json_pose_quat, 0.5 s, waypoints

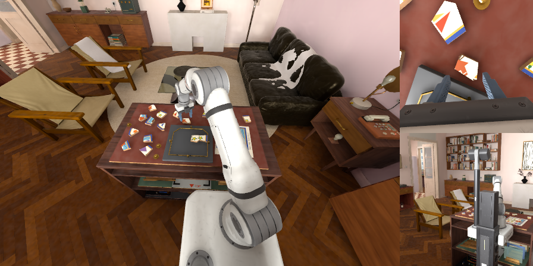R 640 282 886, 0 0 -100, 54 -84 0, 62. Base. Head 3 52. Camera 0 154 1530, 62 3 -78, 5 -100 0
{"arm": {"position": [0.640, 0.282, 0.886], "rotation": [0.001, -0.959, -0.282, 0.000], "gripper": 0.062}, "base": [0.000, 0.000, 0.000], "head": [0.052, 0.900]}

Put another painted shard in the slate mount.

{"arm": {"position": [0.650, 0.287, 0.882], "rotation": [0.000, -0.975, -0.222, 0.000]}}
